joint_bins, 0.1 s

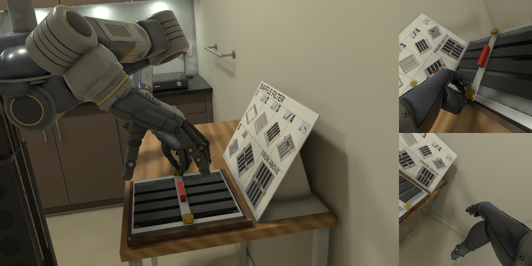R joints 7 113 76 104 -80 -111 -107, 330 -471 1137, 0 0 -100, 100 0 0, 96, tips 15 -12 123, 21 106 124, 4 106 125, -13 107 122, -28 104 102. L joints 24 97 -120 120 30 -46 86, 383 -6 907, 6 -4 -100, -74 67 -7, 5, tips 4 -40 120, 26 -64 126, 6 -56 124, -10 -42 56, -22 -42 51. Torso joints 586. Base. Camera 317 -968 1370, 14 93 -34, 98 -17 -7

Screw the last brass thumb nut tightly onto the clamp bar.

128 128 128 128 128 128 128 255 128 128 128 128 128 128 128 128 128 128 128 128 128 128 128 128 128 128 128 128 129 127 0 131 127 129 128 128 128 128 129 128 128 128 128 128 128 128 128 128 128 128
